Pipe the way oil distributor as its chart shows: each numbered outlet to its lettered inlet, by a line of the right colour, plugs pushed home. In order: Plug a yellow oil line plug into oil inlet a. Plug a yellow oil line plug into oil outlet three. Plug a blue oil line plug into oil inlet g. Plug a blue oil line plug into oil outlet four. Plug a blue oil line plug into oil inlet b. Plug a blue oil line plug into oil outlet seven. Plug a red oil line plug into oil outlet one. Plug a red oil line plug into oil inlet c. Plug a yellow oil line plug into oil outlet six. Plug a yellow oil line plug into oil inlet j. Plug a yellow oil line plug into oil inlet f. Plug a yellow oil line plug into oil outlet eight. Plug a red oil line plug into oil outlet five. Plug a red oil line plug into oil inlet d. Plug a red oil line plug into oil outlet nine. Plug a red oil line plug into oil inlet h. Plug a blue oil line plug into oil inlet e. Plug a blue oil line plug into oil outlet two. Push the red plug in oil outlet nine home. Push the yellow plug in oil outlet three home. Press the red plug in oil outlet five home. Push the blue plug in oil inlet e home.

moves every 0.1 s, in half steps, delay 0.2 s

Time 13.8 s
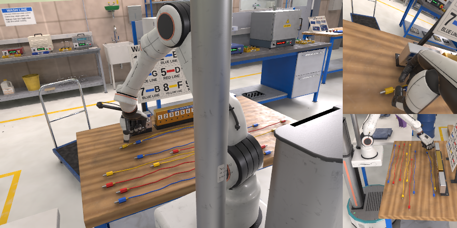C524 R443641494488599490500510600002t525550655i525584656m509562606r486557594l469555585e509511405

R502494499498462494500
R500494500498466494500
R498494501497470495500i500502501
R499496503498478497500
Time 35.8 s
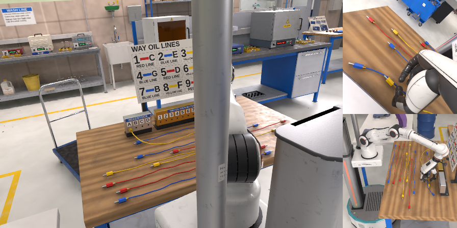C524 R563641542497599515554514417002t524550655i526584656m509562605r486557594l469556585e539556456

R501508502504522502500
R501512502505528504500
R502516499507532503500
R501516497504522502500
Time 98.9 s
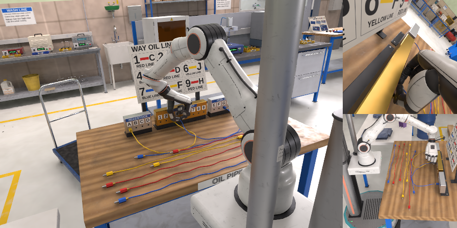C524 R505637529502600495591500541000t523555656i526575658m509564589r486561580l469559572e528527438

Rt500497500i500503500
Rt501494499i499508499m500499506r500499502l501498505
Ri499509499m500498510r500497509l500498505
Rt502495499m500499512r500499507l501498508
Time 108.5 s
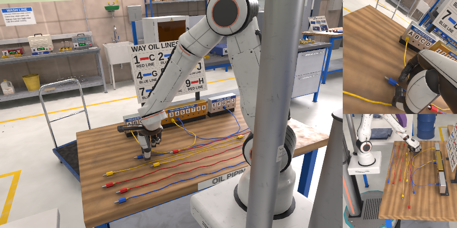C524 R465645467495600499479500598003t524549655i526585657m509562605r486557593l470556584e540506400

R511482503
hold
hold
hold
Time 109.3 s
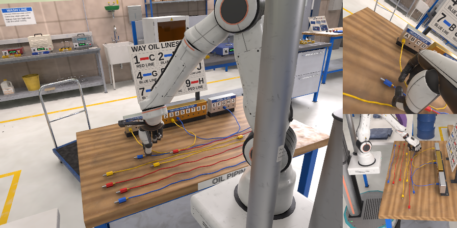C524 R466643467495600499480500598003t524549655i526585657m509562605r486557594l470556584e541505399

R495526496
R498520497
R502510499
hold
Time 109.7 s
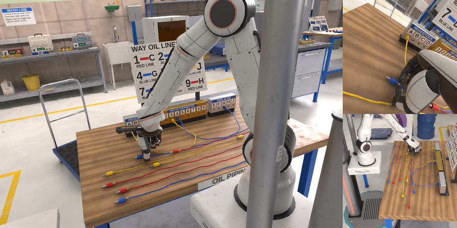C524 R464649467495600499481500598002t524549655i526585657m509562605r486557594l470556584e536507401

R503502498i499500500
hold
hold
hold
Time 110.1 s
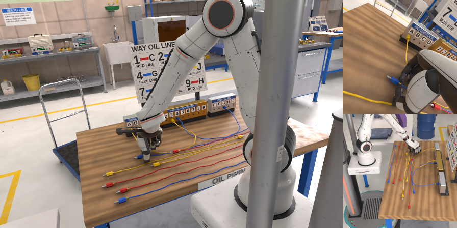C524 R464649467495600499481500598002t524550654i525584656m509562605r486557594l470556584e536507402

R504496500t500505500i500496501
R504492500
Ri501495500
Rt500503500i501494499
Rt500503500
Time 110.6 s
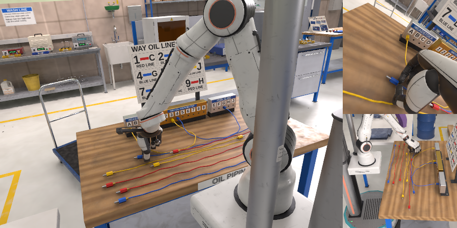C524 R464649467495600499481500598000t524554654i526581657m509562605r486557594l470556584e537507401

Rt500503500i500495500
Rt500500499i500498499
R500498500t501502498i501497498m500500497r500501497l500500498
R500494500t501504498i501495497m500500496r500500496l500500496
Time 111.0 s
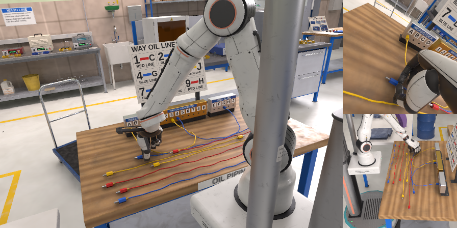C524 R464649467495600499481500598000t524556655i526578657m509562605r486557594l470556584e537507401

R502490499m500500495r500500496
R503478501m500500495r500500496l501501496
R503468501m500500496r500500496l501501497
R503462501m500500496r500500496l501501497
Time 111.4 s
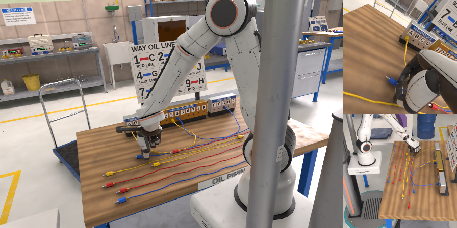C524 R464646467495600499481500598000t525556655i527576656m509562599r486557589l470556580e538506400

R502464499m500500496r499501496l500501497
R502476499m500500496r499501496l500501497
Rm500500496l500501497
Rm500501497r500502498
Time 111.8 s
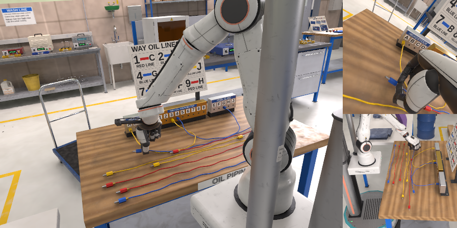C524 R464639466495600499481500598000t525556655i527576656m509562594r486558584l470558576e543504397

hold
R501498502
R500496504500506500500m500501499r499502498l500501499
R501494509500512500500
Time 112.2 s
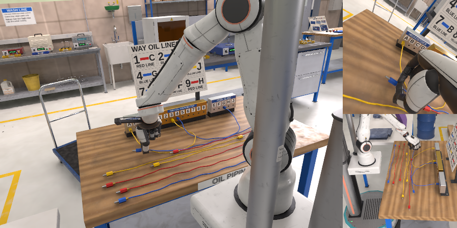C524 R464640467495600499481500598000t525556655i526576656m509563591r486559582l469558574e543504397

R501490513502522499500
R500488519501530497500t500505497
R498488520501534497500t500504498m500500499
R499488522501536497500t501505497i501495498
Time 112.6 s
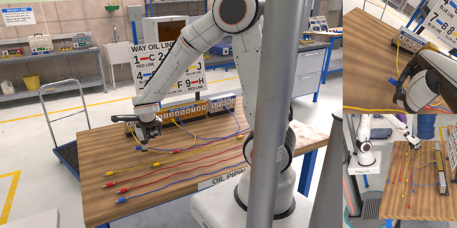C524 R464638470495600500497500600000t525556655i526576656m509564590r485561580l469559573e540505399

R498486523498538497500t501506497i501494497l500500499
R496488524498538497500t501507497
R496490524500538496500t501508496i501493496r500501499
R497490525501538497500t501509496i502492496
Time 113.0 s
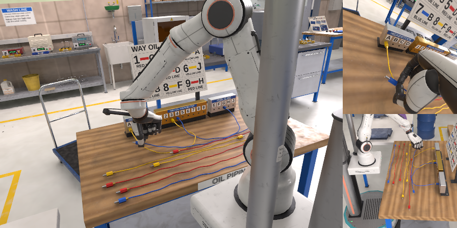C524 R463635475497600500526501597000t525556655i526576656m509564590r485561580l468559573e533508402

R497492525501538497500l501500500
R497494525500538496500
R494494525498536497500m500500499
R494494525499536498500
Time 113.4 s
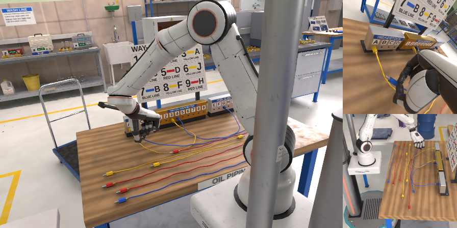C524 R462634480500600500553500585000t525556655i527576657m509564590r485562580l468559572e525513407

R495496527499538498500
R495498527499538498500
R493500526499536498500
R493502526497536499500
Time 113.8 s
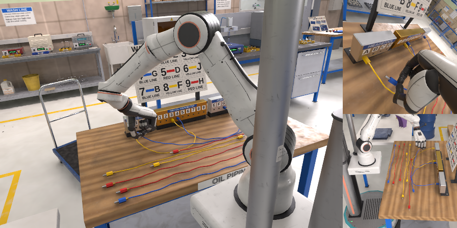C524 R461633486501600499575500566000t525556655i527576657m509564589r485562580l469559572e517520414

R494504528497536499500
R493506530497534499500
R487512539499522498500
R483516548
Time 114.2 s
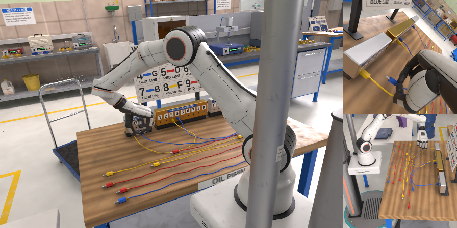C524 R458634492501600497591500542000t525556655i527576657m509564589r485562580l469559572e509529422

R489512535
R496504517
hold
Rt501506497i500494497
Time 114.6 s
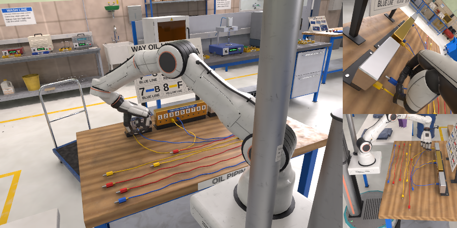C524 R456637499502600496592500539000t525556655i527576657m509564589r485562580l469559572e505537427

Rt501504498i500496498
R502498499m500500501
Rr500499500
Rl501500501
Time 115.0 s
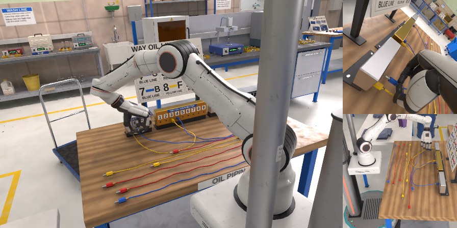C524 R456637499502600497592500539000t525556655i527576657m509564589r485562580l469559572e505537427

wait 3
R504500502
R503502508
R500502514
R496500519
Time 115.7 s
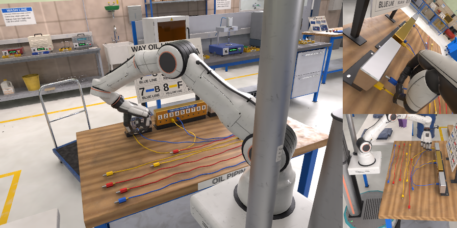C524 R455637500502600497592500540000t525556655i527576657m509564589r486561580l469559573e505537427

R496498517
R496498509
R499498503
R501498502501500502500
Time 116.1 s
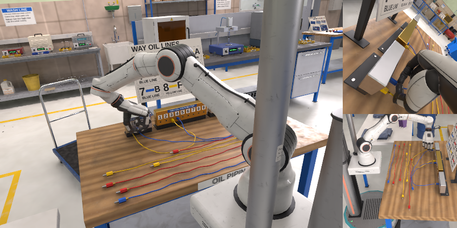C524 R454637504502600497592500539000t525556655i527576657m509564589r486561580l469559573e504540429

hold
R502498499
hold
R501498502
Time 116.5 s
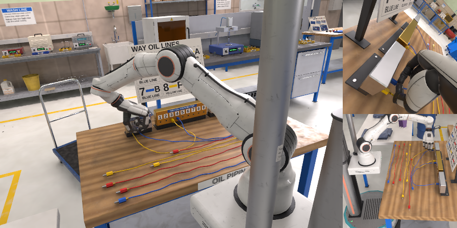C524 R454637504501600497592500539000t525556655i527576657m509564589r486561580l469559573e504540429

R499496506
R498496508
R496496512
R497496514t501506497i501495497
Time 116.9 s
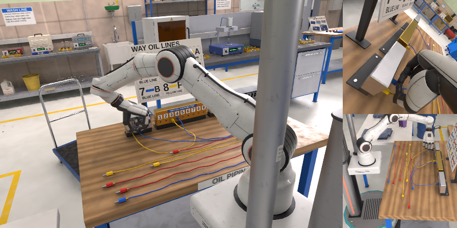C524 R453637505501600497592500539000t525556655i527576657m509564589r486561580l469559573e503541430

R498496515i501494496r500501499
R497496514t501508496i501492496l500500499
R497496511t502508495i502491495
Rt502509495m500500499
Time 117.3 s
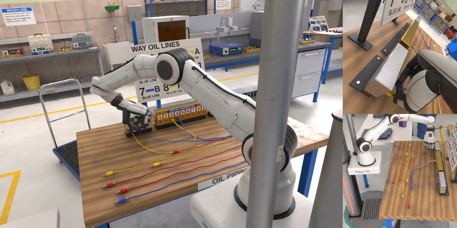C524 R453637507501600497592500539000t524556655i526577657m509564590r486561580l469559573e502544431

hold
hold
Rt502506497i501493496
Rt500502499i500497499
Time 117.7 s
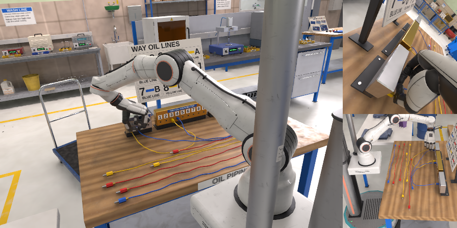C524 R452637507501600497592500539000t524556655i526577657m509564589r486561579l468559572e502544432

Rt500499500i500501500
Rt500498500
Rt500498500i500502500
Rt500497500i500502500
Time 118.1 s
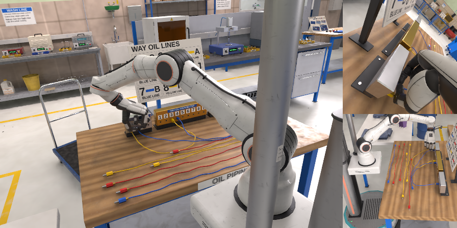C524 R452637507501600497592500539000t523556655i526578657m509564589r486561579l468559572e502544432

Rt501494500i500506499m500499503r500499502l500499502
Rt501493500i499506499m500499508
Rt501497500m500498512r500497508l501497507
Rt501498500m500499510r500498505l501499504
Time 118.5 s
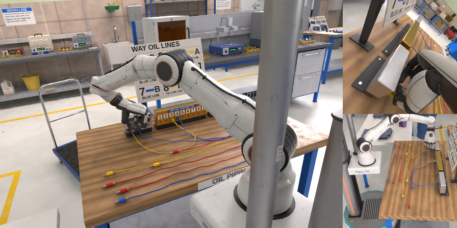C524 R452637508501600497592500540002t523550655i526584656m509563592r486560581l468558573e502544432

Ri500499500m500500503r500496506l502498508
R503498498t502500500m500500503r500497505l501499506
R506496494m500500503l501499506
R512490485i500499500r500500503
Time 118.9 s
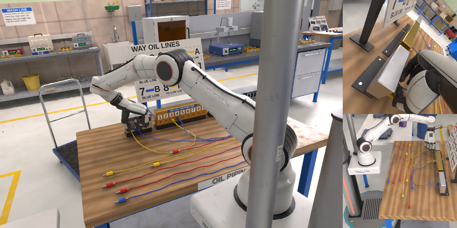C524 R452637508501600497592500540003t524549654i525585657m509562601r486556589l470556582e502544432

R524482478500502500500m499501503r500501502
R549468476500512500500r500501502
R576458478500522500500t499500500r500501502
R595468490500530500500m500500501
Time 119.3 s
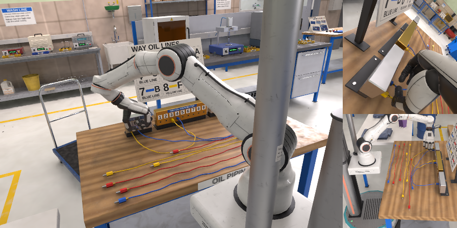C524 R458633504501600498593500536003t525549654i525585657m509562605r486556592l470555585e506537429

R609482500500536500500
R614496508500538500500
R613500511501538497500
R613502511501538497500
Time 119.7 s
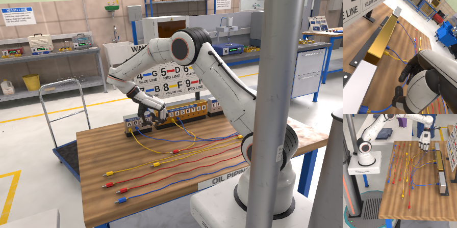C524 R479629503498600499599502512003t524549654i525585657m509561605r486557594l470556585e518527428

R613502511501538497500
R615502513501538497500
R612502512501538497500
R612502512501538497500
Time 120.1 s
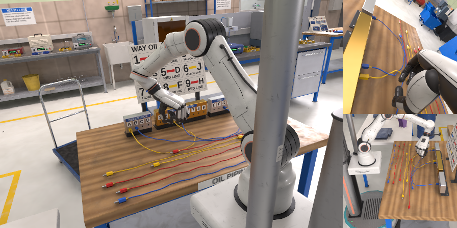C524 R504630506499600500599501483003t524549654i525585657m509561605r486557594l470556585e528522431

R613504511501538497500
R612504512501538497500
R610502513501536497500
R609502512501536497500
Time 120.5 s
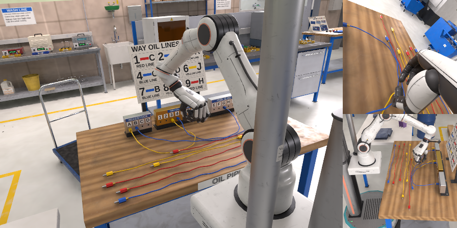C524 R525631508499600501591501459003t524549654i525585657m509561605r486557594l470556585e536521434

R612502512502538496500
R609504512502536496500
R608506510501536497500
R607512508501536497500
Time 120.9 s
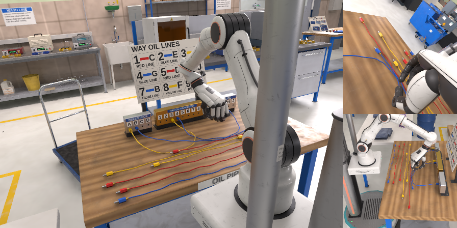C524 R552632512501600503574501433003t524549654i525585657m509561605r486557594l470556585e548521440

R606518507502536496500
R598528502502534496500
R582536498501528497500
R553534495501518497500
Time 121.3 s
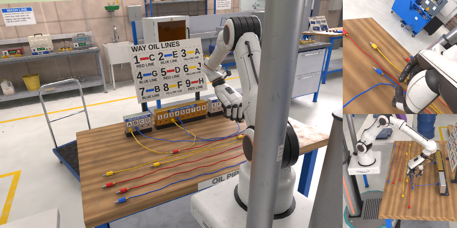C524 R576636514503600503552501415003t524549654i525585657m509561605r486557594l470556585e558525446

R529524494502508499500
R510510494
R502502496
hold
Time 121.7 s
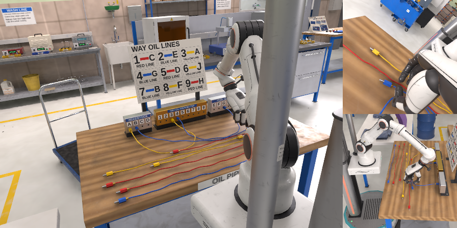C524 R584642513504600503545501410003t524549654i525585657m509561605r486557594l470556585e562527449

hold
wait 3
R498498497
hold
hold
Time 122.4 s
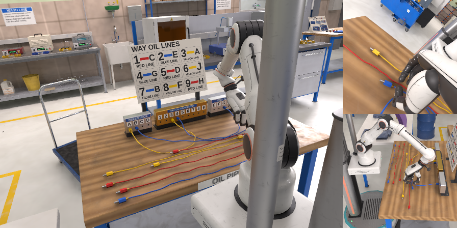C524 R584642513504600503545501411003t524549654i525585657m509561605r486557594l470556585e562527448

hold
R504504500500498500500
R507514500500492500500
R510524501499488498500
R508528502499486498500
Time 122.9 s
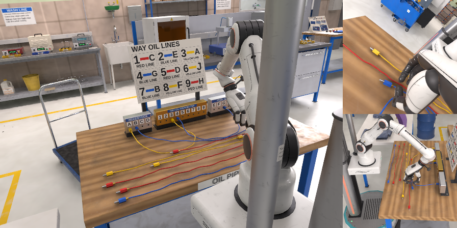C524 R584643513504600503546501411003t524549654i525585657m509561605r486557594l470556585e562528449

R506524501
R502516499
R502508499
R500506500
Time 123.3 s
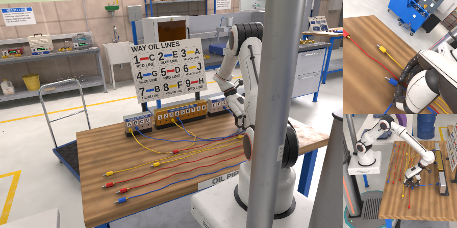C524 R585649514504600502553499415003t524549654i525585657m509561605r486557594l470556585e562530451

hold
hold
R500500500t500502500i499501501
R500494500t500505500
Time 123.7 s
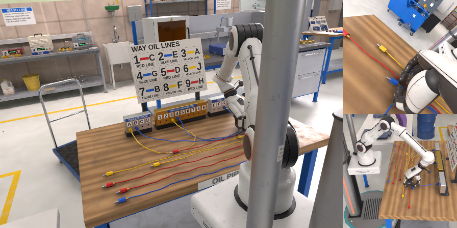C524 R586649513505600502552499415003t524549654i525584656m509561605r486557594l470556585e562530451

Ri500501501
Rt500504500
Rt500503500
Rt500503500
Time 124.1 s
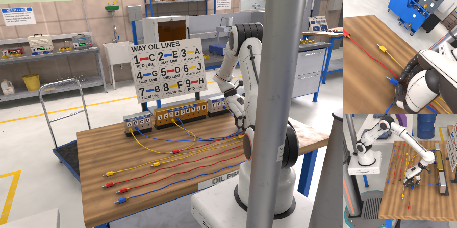C524 R585649514505600502553500415000t524554654i525585657m509561605r486557594l470556585e562530451

Rt500503500
R501496497t500503500
R501494497t500503500
R501490497t500503500
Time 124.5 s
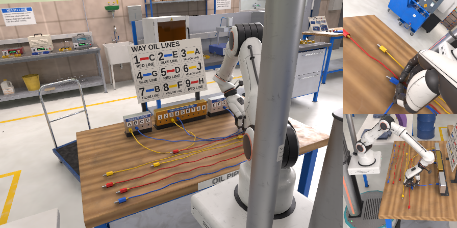C524 R585648514504600502553500415000t524557655i525585657m509561605r486557594l470556585e562529451

R501478497t500503500
R501468497t500499500
R499462498t500501499i500497499m500500499r500501499l500500499
R500462500t501503498i501495498m500500495r500500496l501500496
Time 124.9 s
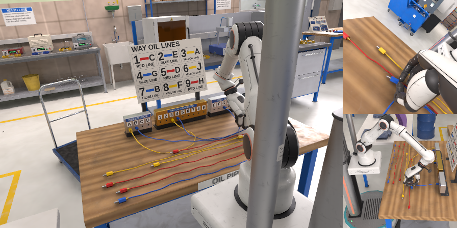C524 R586644514504600503553500415000t524560655i525586657m509562605r486557594l470556585e562528449

R501476497t501504498i501494498r500500496
R501492497t500499501i500499501m500500502r500500502l500500501
Ri500497501l500500503
Ri500496501
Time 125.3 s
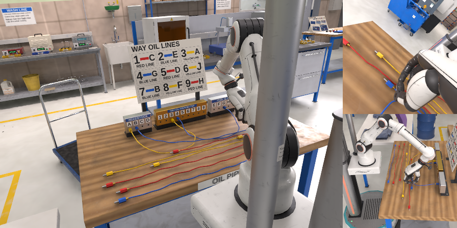C524 R586639514504600503553500415000t525562654i526581656m509561602r486557591l470555582e562526447

R501500497i500495500
R501512497i500495500
R499526498t500502499i500498499
R499534498t501506497i501495497m500501497r500500497l500500498
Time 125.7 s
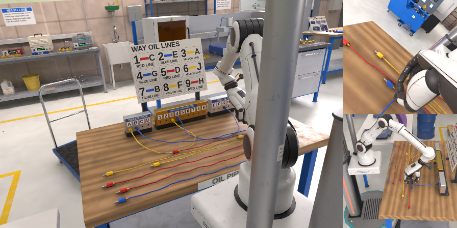C524 R586640514504600502553500415000t524559655i526578658m509561605r486557594l470556585e562526448

R501536497t502509495i502492495m500499495r500500496l501500496
R501526497t502509495i502491495m500500495r500500496l501501496
R500512500t501508496m500500495r500500496l501501496
R500512500m500500495r500500496l501501496
